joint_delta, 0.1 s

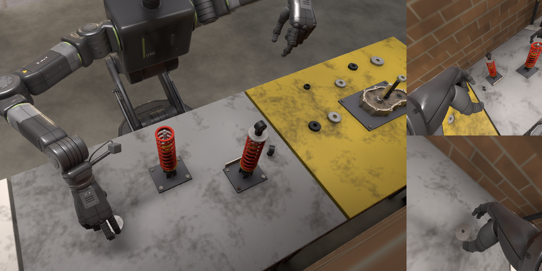R joints 112 63 -92 85 -102 61 -154, 638 -394 71, 0 0 -100, 100 -1 0, 72, tips 15 3 125, 24 90 126, 6 90 125, -10 41 66, -22 39 59. L joints 145 50 -89 88 110 -83 35, 523 199 349, -7 -25 -97, -97 26 0, 33, tips 15 -14 125, 15 -79 125, 6 -44 74, -10 -40 66, -22 -39 59. Torso joints 133. Base. Camera 984 -326 831, -49 31 -81, 49 87 3

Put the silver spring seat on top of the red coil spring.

R500499500502499501503501t500500500i500500500m500500500r500500499l500500500 L500500500500500500500501t500500500i500500500m500500500r500500500l501500500 B500500500
